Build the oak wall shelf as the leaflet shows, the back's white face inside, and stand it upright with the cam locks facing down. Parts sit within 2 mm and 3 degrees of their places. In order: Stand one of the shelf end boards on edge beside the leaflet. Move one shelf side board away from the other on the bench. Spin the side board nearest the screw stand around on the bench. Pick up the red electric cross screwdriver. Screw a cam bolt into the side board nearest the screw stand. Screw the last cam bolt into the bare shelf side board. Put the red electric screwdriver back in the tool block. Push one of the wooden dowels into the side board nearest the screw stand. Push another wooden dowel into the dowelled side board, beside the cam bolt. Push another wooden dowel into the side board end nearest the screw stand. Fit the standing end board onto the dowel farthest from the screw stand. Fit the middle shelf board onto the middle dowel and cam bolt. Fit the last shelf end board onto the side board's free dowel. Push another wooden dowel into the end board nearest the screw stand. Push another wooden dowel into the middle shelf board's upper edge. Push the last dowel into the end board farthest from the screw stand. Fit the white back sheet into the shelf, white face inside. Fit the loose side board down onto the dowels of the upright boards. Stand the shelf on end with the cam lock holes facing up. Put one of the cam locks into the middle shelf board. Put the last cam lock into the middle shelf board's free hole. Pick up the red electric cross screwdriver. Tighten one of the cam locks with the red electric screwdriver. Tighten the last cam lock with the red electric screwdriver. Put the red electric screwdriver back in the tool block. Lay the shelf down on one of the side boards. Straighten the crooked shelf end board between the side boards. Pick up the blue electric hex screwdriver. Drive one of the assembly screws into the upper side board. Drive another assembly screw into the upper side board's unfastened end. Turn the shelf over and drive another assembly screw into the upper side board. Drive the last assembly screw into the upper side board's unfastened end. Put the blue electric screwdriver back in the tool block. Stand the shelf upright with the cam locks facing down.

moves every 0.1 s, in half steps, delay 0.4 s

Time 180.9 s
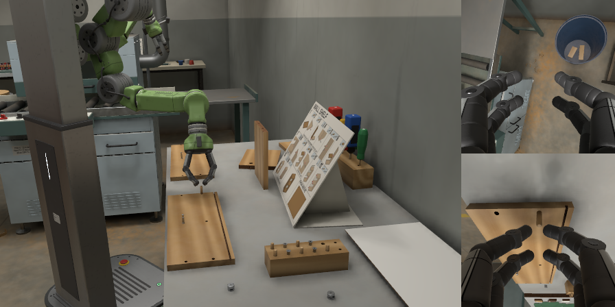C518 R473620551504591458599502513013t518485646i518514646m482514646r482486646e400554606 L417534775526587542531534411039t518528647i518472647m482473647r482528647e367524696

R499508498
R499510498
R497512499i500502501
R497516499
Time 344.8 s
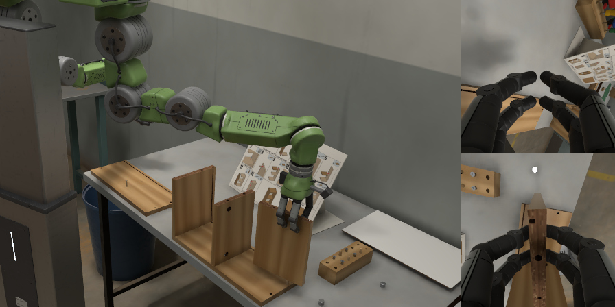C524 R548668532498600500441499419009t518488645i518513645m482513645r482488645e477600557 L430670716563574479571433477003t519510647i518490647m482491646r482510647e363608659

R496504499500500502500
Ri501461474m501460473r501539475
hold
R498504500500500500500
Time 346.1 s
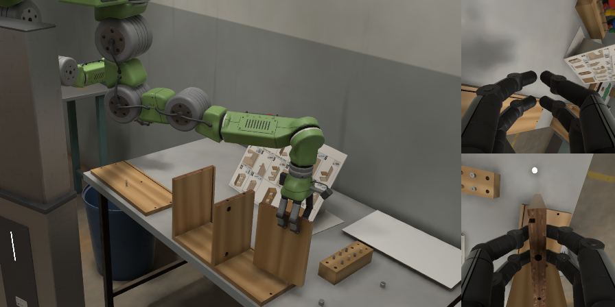C524 R548668531499600500441499419009t518488645i518513645m482513645r482488645e477601557 L430670716563574479571433477003t519510647i518491647m482491646r482510647e363608659

R496490499
hold
hold
hold
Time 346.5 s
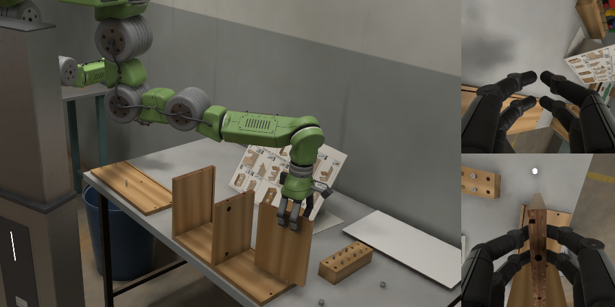C524 R549668531499600500441499419009t518488645i518513645m482513645r482488645e476600557 L430670716563574479571433477003t519510647i518491647m482491646r482510647e363608659

R496498501
R496502501
R498504502
R498502500
R496502499i501461474m501460473r501538475
R496504499i501461474m501460473r501538475
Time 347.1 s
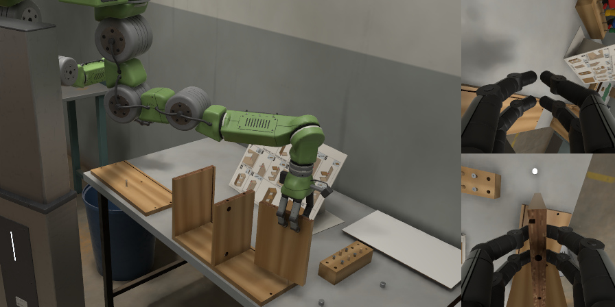C524 R549667531499600500441499419009t518488645i518513645m482513645r482488645e476600557 L430670716563574479571433477003t519510647i518491647m482491646r482510647e363608659

Ri501461474m501460473r501538475
hold
hold
R498508500i501461474m501461473r501538475
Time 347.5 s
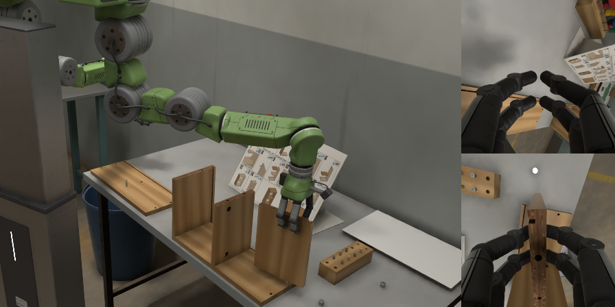C524 R549669532499600500441499420009t518488645i518513645m482513645r482488645e476601557 L430670716563574479571433477003t519510647i518491647m482491646r482510647e363608659

R496518499
R496524499
R496530499t500528483i501460473m501460473r501539474
R496534501
R496540501t500529483i501459472m501459472r501540474
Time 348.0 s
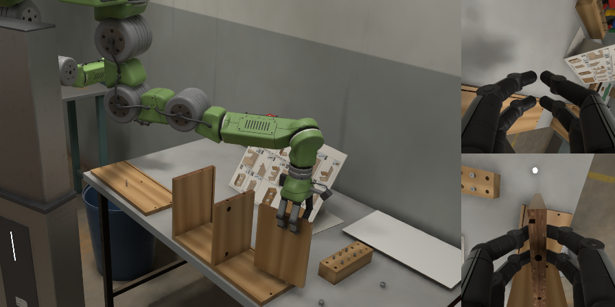C524 R549670532499600500441499420009t518488645i518513645m482513645r482488645e476601557 L430670716563574479571433477003t519510647i518491647m482491646r482510647e363608659

R496548501t500529482i500458471m500459471r500541472
R496552501
R496548501
Rt501531480i500456468m500456469r500543469
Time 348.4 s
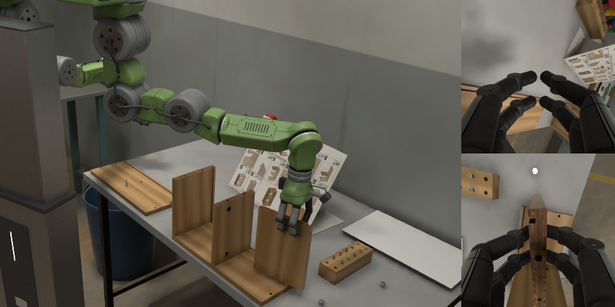C524 R549672531500600499441499419009t518488645i518513645m482513645r482488645e477602557 L429670717564574479570433477003t519510647i518491647m482491646r482510647e363608659

Rt501533478i500454465m500454466r500545466
Ri500453464m500453465r500545465e493522503
Rt500533477i500453463m500453464
Rr500546465
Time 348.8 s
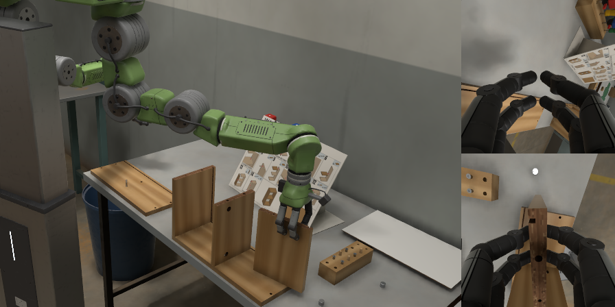C524 R549673531501600499441500420009t518488645i518513645m482513645r482488644e477603557 L429670717564574479570433477003t519510647i518491647m482491646r482510647e363608659

R496540501
R496532501t500534477m500453463r500546464
R496520501
R496510499
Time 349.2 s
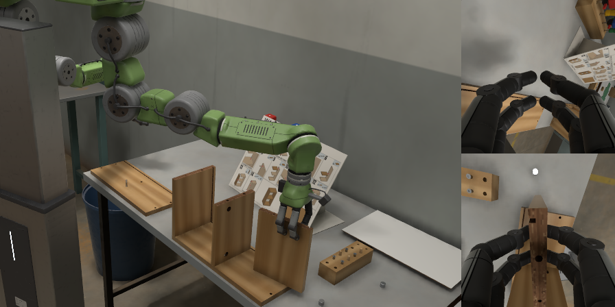C524 R549673531501600499441500419009t518489645i518513645m482513644r482488644e477604557 L429670717564574479570433477003t519510647i518490647m482491646r482510647e363608659

R496502499t500527484i500461474m500461475r500538475
R496500501t500510496i500485494m500485494r500515494
Rt500499500i500500501m500499500r500501500
Rt500499500i500501500m500501500r500499500
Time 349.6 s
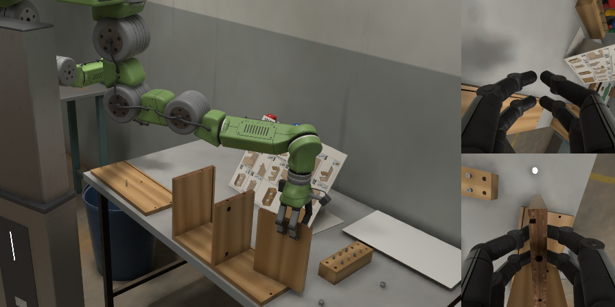C524 R549673532500600499441499419009t518488644i518513645m482513645r482488644e477603557 L429670717564574479571433477003t519510647i518491647m482491646r482510647e363608659

R496502499t500499499r500499499
Rt500498499i500501499m500501499r500499499
Rt500497499i500502499m500502499r500498499
Rt500498500r500498500
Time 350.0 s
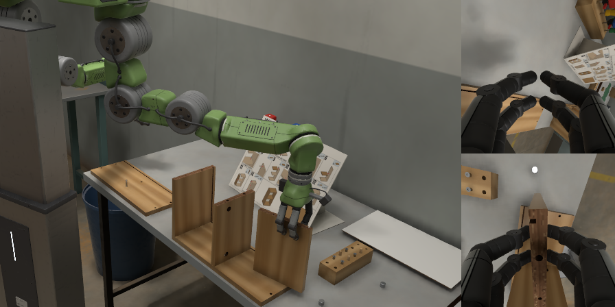C524 R549673532499600500441499420013t518486645i518515646m482515646r482487645e477603557 L430670716563574479571433477003t519510647i518491647m482491646r482510647e363608659

Ri500501500r500499500
Rt500499501i500502501m500502501r500498501
Rt500498501i500503501m500502501r500497501
Rt500497501m500503501r500496501
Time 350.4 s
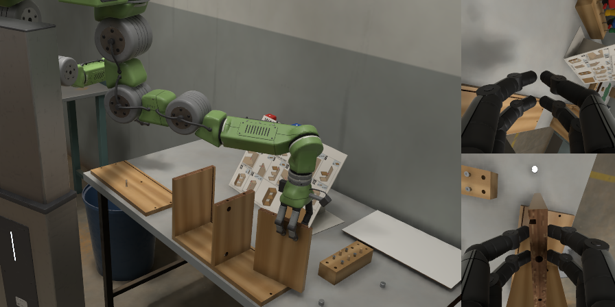C524 R548674532499600500441499419017t518484644i518517645m482517645r482485644e477603557 L430670716563574479571433477003t519510647i518490647m482491646r482510647e363608659

Rt500497501i500502501m500502501r500497501
Rm500502501
hold
R498482500t500493501i500507500m500507500r500493501
R498452500t500492501i500507500m500507500r500492501
R498432502498498500500t500504500i500495500m500495500r500504500
R497426503498492502500t500505500i500495500m500495500r500505500
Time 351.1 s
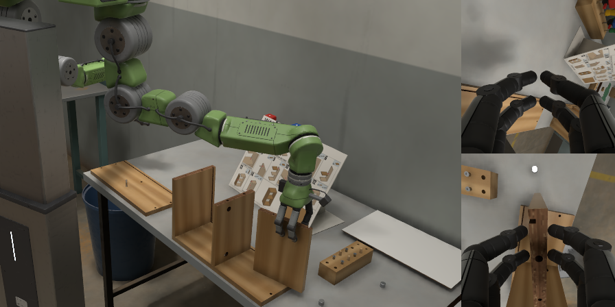C524 R548673532499600500441499419025t518480646i518521647m482520646r482480646e477603557 L430670716563574479571433477003t519510647i518491647m482491646r482510647e363608659

R498428508499482504500t500506500i500495500m500495500r500506500e507474504
R501434513499474506500t500505500i500495500m500495500r500505500
R503446513497470505500t500504499i500494498m500494498r500506498
R502460511497474505500t500516493i500476490m500476490r500524490
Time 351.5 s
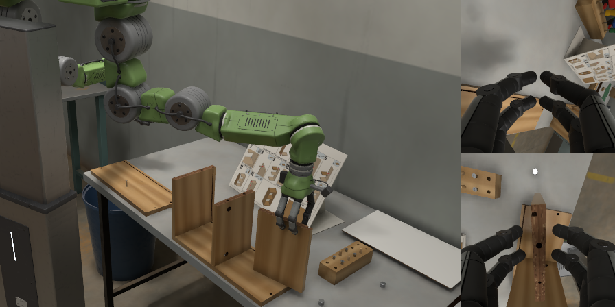C524 R549665532499600499441499419034t518475647i518525647m482525647r482475647e476599557 L430670716563574479571433477003t519510647i518490647m482491646r482510647e363608659

R502470511497476505500t500502499i500496499m500497499r500504499
R499476512497476505500t500511496i500485494m500485494r500515494
R499478514497472503500t500494504i500510505m500509504r500491504
R499482514497468503500m500508504
